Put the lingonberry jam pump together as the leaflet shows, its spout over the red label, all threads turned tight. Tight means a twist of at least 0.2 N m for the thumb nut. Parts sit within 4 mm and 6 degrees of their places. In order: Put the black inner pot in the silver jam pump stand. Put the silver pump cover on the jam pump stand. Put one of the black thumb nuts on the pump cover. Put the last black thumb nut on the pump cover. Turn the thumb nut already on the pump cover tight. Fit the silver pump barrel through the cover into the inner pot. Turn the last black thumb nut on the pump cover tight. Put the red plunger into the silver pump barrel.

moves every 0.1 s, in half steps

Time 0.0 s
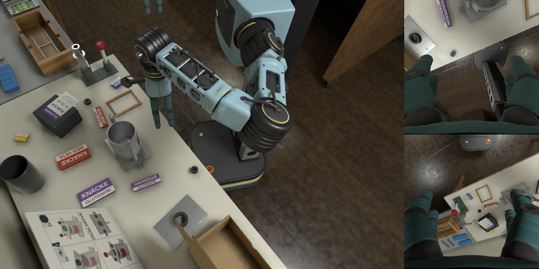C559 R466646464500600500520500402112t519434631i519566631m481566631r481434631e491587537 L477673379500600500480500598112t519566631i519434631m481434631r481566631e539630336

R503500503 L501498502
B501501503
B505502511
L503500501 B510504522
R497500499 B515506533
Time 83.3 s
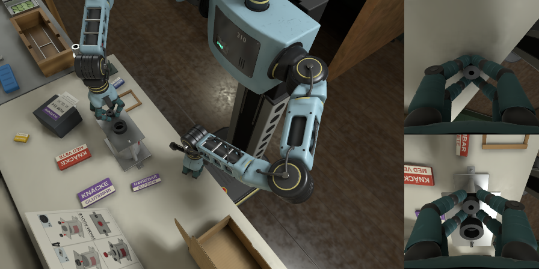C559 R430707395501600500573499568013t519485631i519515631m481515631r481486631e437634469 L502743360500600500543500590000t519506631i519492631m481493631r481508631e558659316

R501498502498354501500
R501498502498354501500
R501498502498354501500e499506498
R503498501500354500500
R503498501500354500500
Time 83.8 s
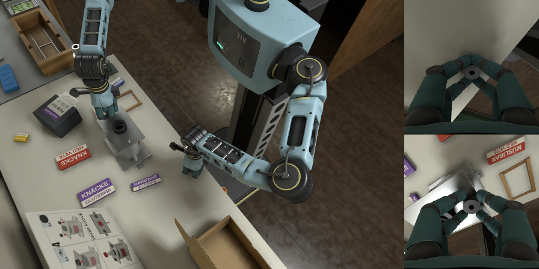C559 R430707395501600500479500598013t519485631i519515631m481515631r481486631e437636470 L502743360500600500543500590000t519505631i519493631m481495631r481508631e558659316

R503498501500354500500
R501500502500354500500
R501498502498354501500
R501498502498354501500e499504498
R503498501500354500500
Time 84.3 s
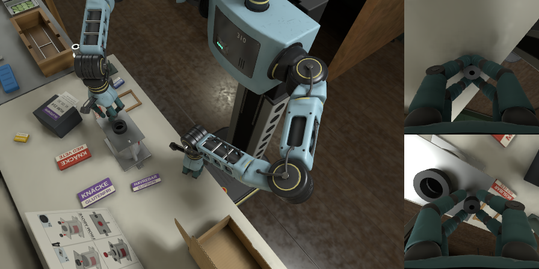C559 R430707395500600500405500532013t519485631i519515631m481515631r481486631e437637470 L502743360500600500543500590000t519505631i519493631m481495631r481508631e558659316

R503498501500352500500
R503498501500352500500
R501498502500354500500
R501498502500354500500e500502500
R501500502500354500500
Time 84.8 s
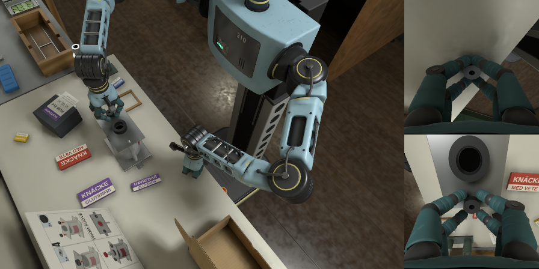C559 R430707395500600500424500435013t519485631i519515631m481515631r481486631e437638471 L502743360500600500543500590000t519505631i519493631m481495631r481508631e558659316

R503500501500362500500
R503500501500400500500
R503498501500444500500
hold
hold
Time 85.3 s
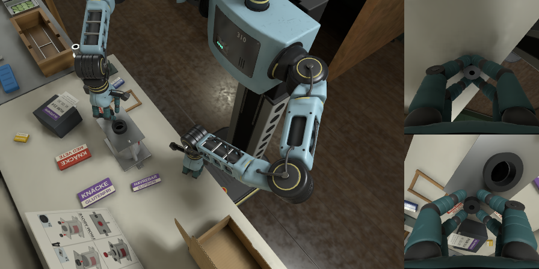C559 R430707395500600500478500402013t519485631i519515631m481515631r481486631e437639471 L502743360500600500543500590000t519505631i519493631m481495631r481508631e558659316

hold
hold
Rt500505500i500496500m500496500r500504500 L500486500
R501500502500502500500 L501470502
Rt500505500i500496500m500496500 L501450502e502476495
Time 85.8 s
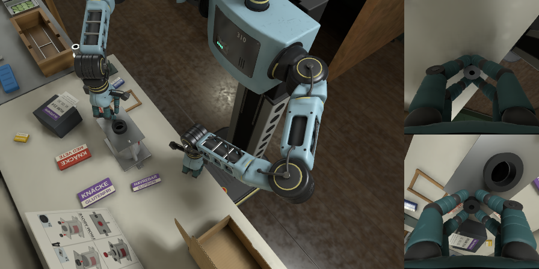C559 R430707395500600500479500402006t519489631i519512631m481512631r481488631e437639471 L502741360500600500543500590000t519505631i519493631m481495631r481508631e559658316

R503500501500504500500t500505500i500496500m500495500r500504500 L503440501e506472493
R503498501t500505500i500496500r500504500 L503442501e506472493
R503498501500510500500t500505500i500496500m500495500 L503452501e503478497
R503498501500548500500i500496500m500501500r500504500 L503470501
R503500501500592500500i500495500m500501500r500505500
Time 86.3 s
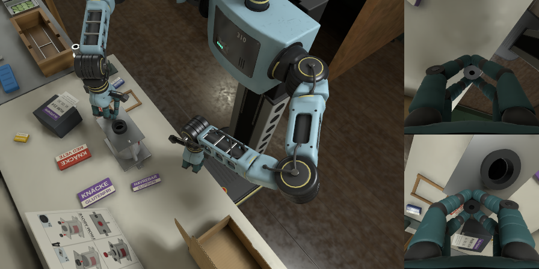C559 R430707395500600500464500407000t519494632i519508631m481510632r481492631e437639470 L502731360500600500543500590000t519505631i519493631m481495631r481508631e560653315

R503500501500626500500t500504498i500496498m500494498r500504498e501492497
R502500499500640500500t500507497i500492496m500489496r500508496
R500500500500644500500i500492496m500488496
R500498500500646500500t500507497
R503498501501646502500
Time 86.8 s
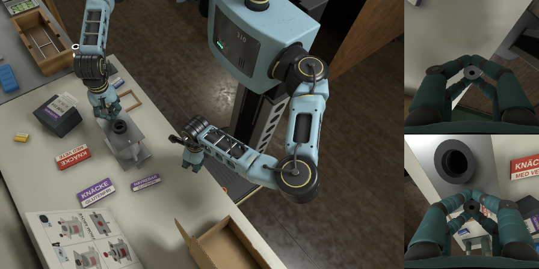C559 R430707395501600500403501478000t519495631i519507631m481507631r481493630e437638470 L502731360500600500543500590000t519505631i519493631m481495631r481508631e560653315

R503498501501648502500
R503498501501648502500e502490493
R503498501498648501500m500492496
R503498501498646501500
R503498501500646500500
